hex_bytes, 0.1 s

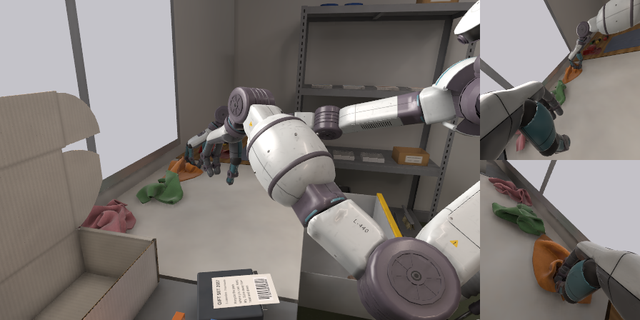R -184 449 1280, -7 100 -1, -96 -7 -29, 0, tips 22 55 150, 30 66 153, 6 68 153. L -47 307 808, -6 99 8, 66 10 -75, 47, tips 22 -24 153, 30 -91 154, 6 -92 154. Base. Camera 1273, 0 31 95, 100 -1 0

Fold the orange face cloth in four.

8057F77C8800800800FFF8008008008008008008008008008008008008008008009BF800800800800800800800800800800800800
